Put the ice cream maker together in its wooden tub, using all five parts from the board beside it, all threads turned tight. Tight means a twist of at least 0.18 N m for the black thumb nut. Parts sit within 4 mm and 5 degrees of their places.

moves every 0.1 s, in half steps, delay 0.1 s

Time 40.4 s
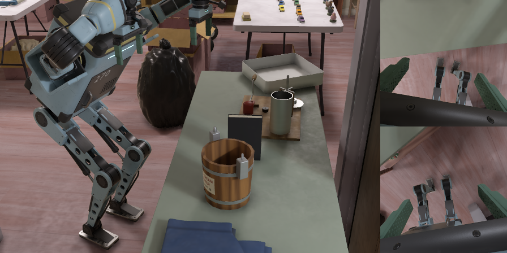C529 R445647645500600501452501412110e405613581 L510649695500600500451500413110e512614769

hold
R500494500e512510498 L500494500e507510496
R498482501e535526497 L498482501e517522489
R500468500e547526499 L498466501e520522482
R500456500499500498500e547516506 L500454500499500498500e515510478
R498448501e541504512 L500448500e510500476
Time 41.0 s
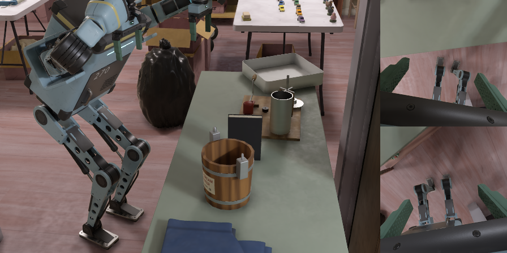C529 R445641645500600501452501412110e411617581 L510644695500600499451500413110e515617767

R500454500e526490510 L500454500e505492481
R500458500e508472507 L500458500e500480488
R500460500e498462505 L500460500e497468495
R500458500e496458505 L500458500e495462498
R500458500e493458504 L502458499e495460498
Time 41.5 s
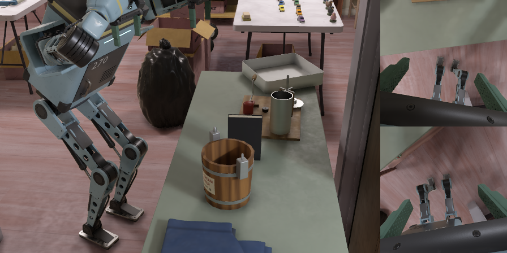C529 R445629645501600501452501412110e416613583 L510631695501600499451500413110e516613763

R502464499e495462503 L502464499e496462500
R502472499501500502500e493466499 L502474499501500502500e496464505
Re495480498
hold
hold
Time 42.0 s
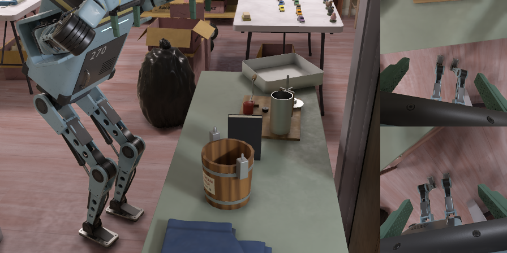C529 R445622645500600501452501412110e415604583 L510625695500600500451500413110e515604763

R500498500
hold
hold
B502498499
B507494497
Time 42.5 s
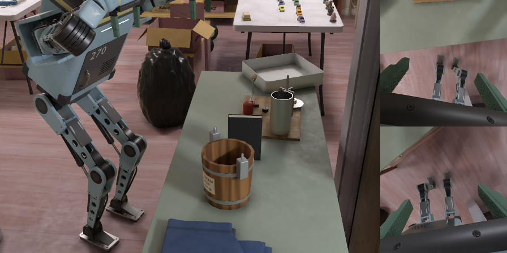C529 R445622645500600501452501412110e415604583 L510624695500600500451500413110e515604763

B513489494
B518484491
B524480489
B529476487
B532472485
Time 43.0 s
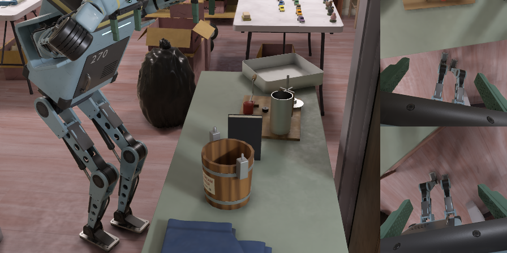C529 R447622632500600501449501414110e415604573 L514624680500600499449500414110e519604750

B536468483
B539466481
B541464480
B542463480
B543462480
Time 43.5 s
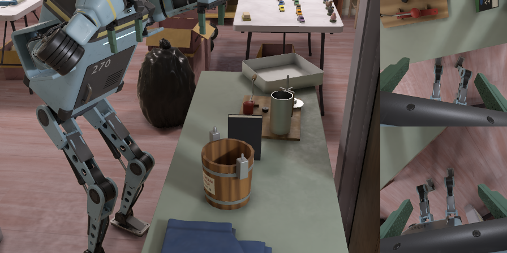C529 R450622602500600501444501417110e414604547 L520624646500600500443500418110e530604717

B543462479
B543463479
B541464480
B539466482
B536469483
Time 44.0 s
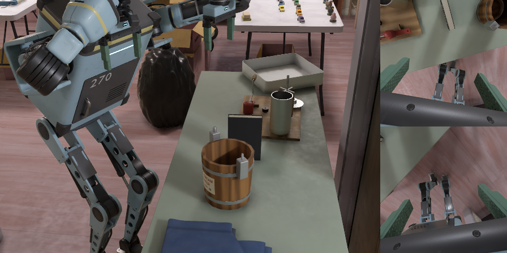C529 R451622568500600501437501422110e411604516 L524625606500600500437500422110e539604676

B533472484
B528475487
B523479489
B518484491
B513489494
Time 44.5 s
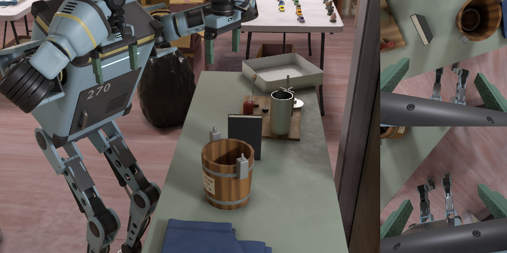C529 R450622545501600501434501425110e407604494 L525624580500600500433500426110e544604647

B508494497
hold
hold
hold
hold
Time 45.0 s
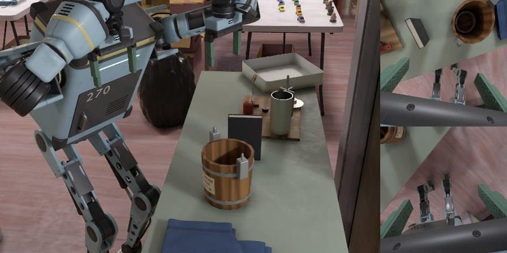C529 R450622542501600501433501426110e406604489 L525624576500600500432500426110e545604641

hold
hold
hold
R502508493500502500500
R504518480500506500500e476502492
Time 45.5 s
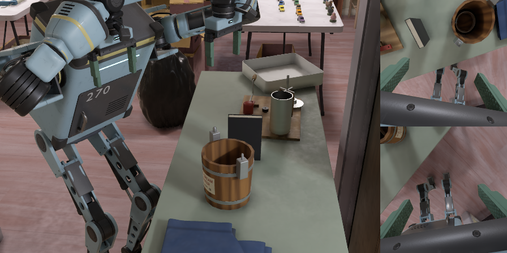C529 R450622542501600501433501426110e406604489 L525624576500600500432500426110e545604641

R506532462500510500500e457500488
R508544449500514500500e441498486
R510556437500518500500e438500489
R511560430500520500500e437500490
R513562428500520500500e449514489
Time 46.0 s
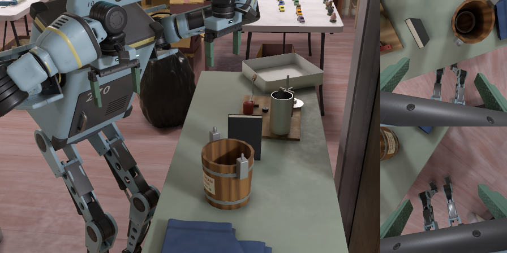C529 R452633529500600501424501435110e394604486 L525625576500600500432500426110e545604641

R513560431499518499500e465528489
R511560435500518500500
R510552442500516500500
R507536458499512499500
R504520475
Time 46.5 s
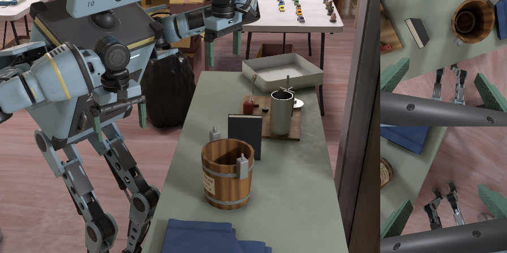C529 R455649512500600501415501448110e385611484 L525624575500600500432500426110e545604641

R502510487500504500500
hold
hold
hold
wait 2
R500500503
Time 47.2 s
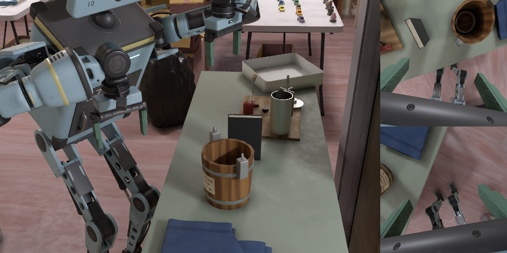C529 R456650510501600501413501450110e384613483 L525624576500600500432500426110e545604641

hold
R501498501
hold
R500500500
E502501
E518505
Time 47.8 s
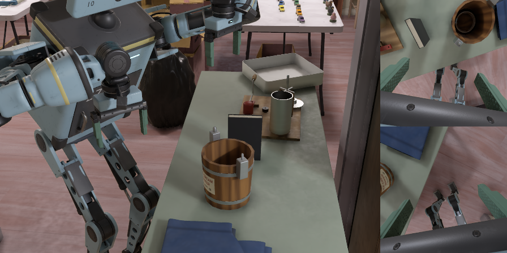C529 R456650510501600501413501450110e385613483 L525624576500600500432500426110e545604641

E546513
E581522
E609531
E625535
E626536
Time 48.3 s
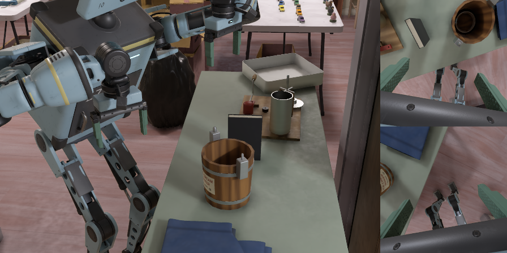C529 R456650510501600501413501450110e384613483 L525624576500600500432500426110e545604641

E609531
E579522
hold
hold
hold
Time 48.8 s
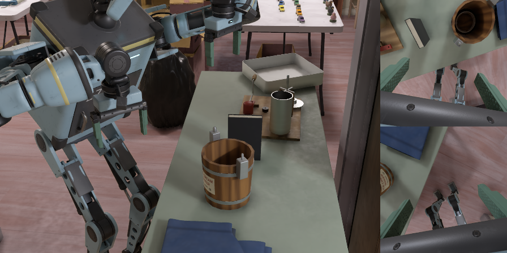C529 R456650510501600501413501450110e384613483 L525624576500600500432500426110e545604641

hold
hold
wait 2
L507506509500496500500e502496518
L516514520500492500500e503488534
L531526535500488500500e506490561
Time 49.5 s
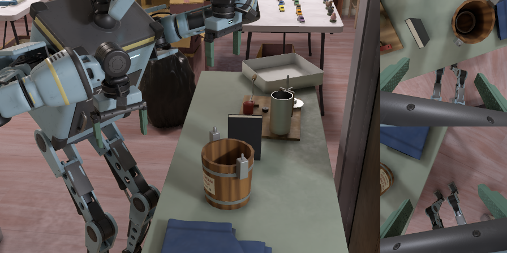C529 R456650510501600501413501450110e384613483 L525625576500600500433500426110e545604642

L546538550500482500500e507492579
L555546561500478500500e506502587
L558548566500476500500e506518587
L560550566500474500500
L560552568500474500500
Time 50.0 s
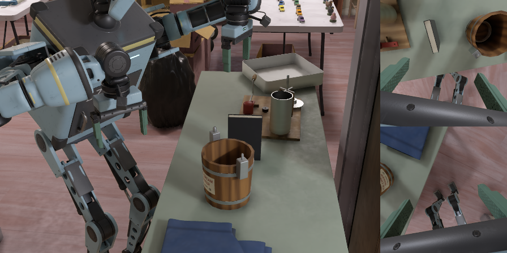C529 R456650510501600501413501450110e384613483 L537635590500600500446500416110e547604662

L560552568500474500500
L560550568500474500500
L558550566500476500500
L560552566500476500500
L560550566500474500500e483522559
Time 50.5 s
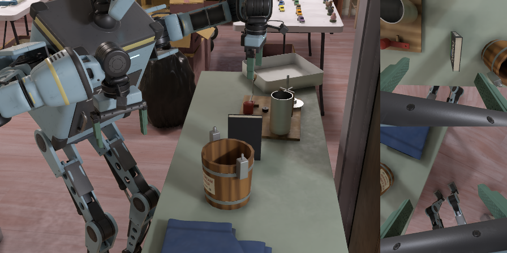C529 R456650510501600501413501450110e384613483 L553649608500600499468499405110e546615682

L558550566502474500500
L558548568500476500500
L560550566500476500500
L560552568500474498500
L558552564500474498500
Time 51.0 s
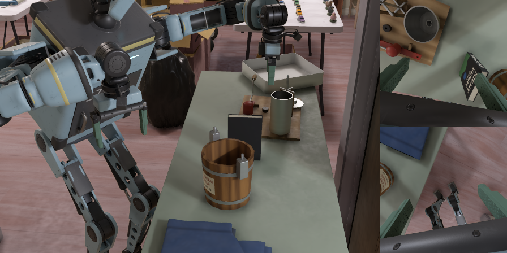C529 R456650510501600501413501450110e384613483 L569663627499600500491500400110e541621696

L549550557500476500500
L540550544500480500500
L524542526500486500500
L509530509500490500500
L502516502
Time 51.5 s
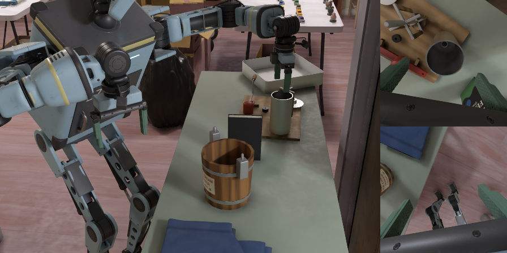C529 R456650510501600501413501450110e384613483 L581676640500600500511500401110e538626703

hold
hold
hold
L500510498502500498500
L502520496
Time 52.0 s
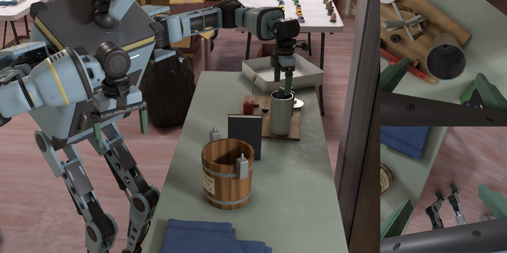C529 R456650510501600501413501450110e384613483 L581679641500600500514500401110e538626703

L505534494
L505544494
L502548496
L500544498
L500536500
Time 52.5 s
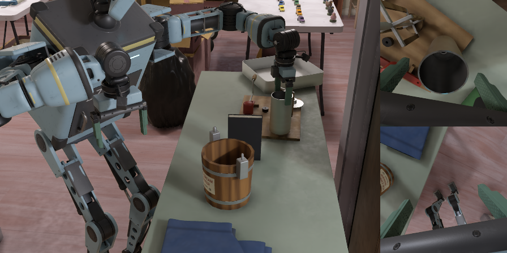C529 R456650510501600501413501450110e385613483 L582689640500600501513501401110e538628702

L500526500
L500514500
hold
hold
L500498500500500498460
L500500500500500500460
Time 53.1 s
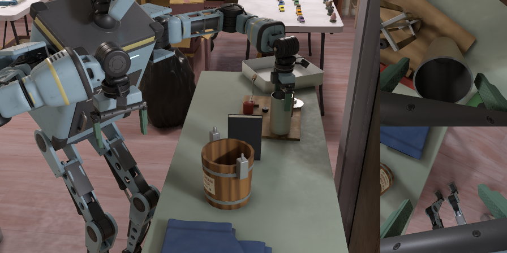C529 R456650510501600501413501450110e385613483 L582694640501600501513501401110e539629702

L500500500500500500460
L500500500500500500460
L500500500500500500460
L500500500500500500490
L500500500500500500490
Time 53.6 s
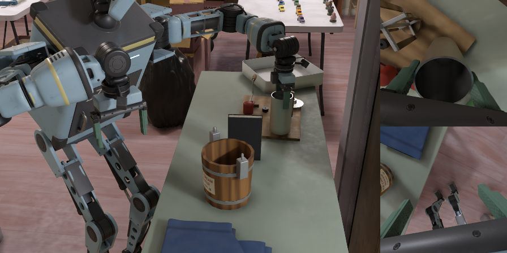C529 R456650510501600501413501450110e385613483 L582694640501600501513501401078e539629702

L500500500500500500490
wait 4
L500484500
L500464498
L495432491
L488408483
L475400466
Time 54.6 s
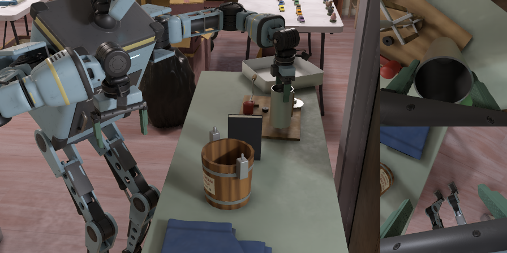C529 R456650510501600501413501450110e385613483 L581684638501600501513501401078e539628702

Re500502500 L464408451e515472473
L459414442
L456416436
L450424431
L449432427
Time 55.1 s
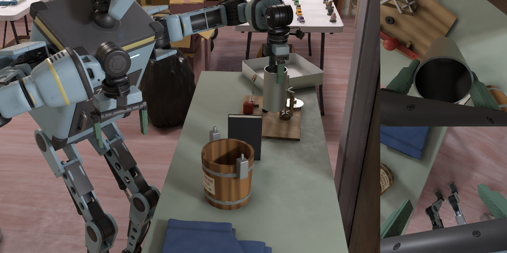C529 R456650510501600501413501450110e385613483 L571660624501600501514501401078e542621694

L445442423e518464439
L441450418
L440462414
L438472410
L438478410500500500500
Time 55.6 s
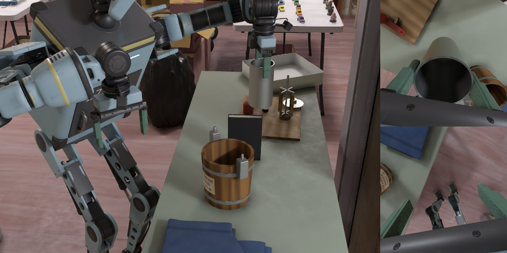C529 R456650510501600501413501450110e385614483 L556647602501600501514500401078e547613677

L436480410
L436480410e496470409
L436482410e490470409
L438482410500500500500e485474404
L436484410e479476404
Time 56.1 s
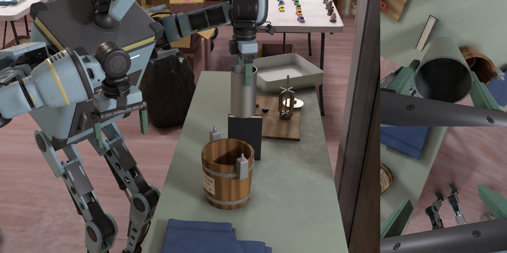C529 R456650510501600501413501450110e385614483 L539642577501600501514501401078e548607652

L436488410
L438494412
L441504418
L450510431
L468518457
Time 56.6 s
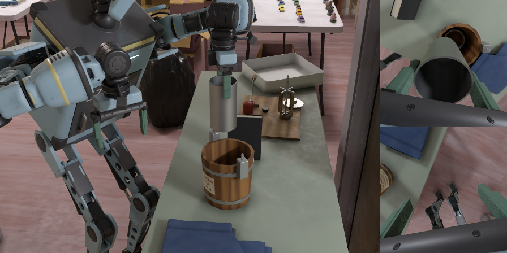C529 R456650510501600501413501450110e385614483 L523641553501600501514501401078e540603627

L486522481
L498516496
hold
hold
L500498500
hold
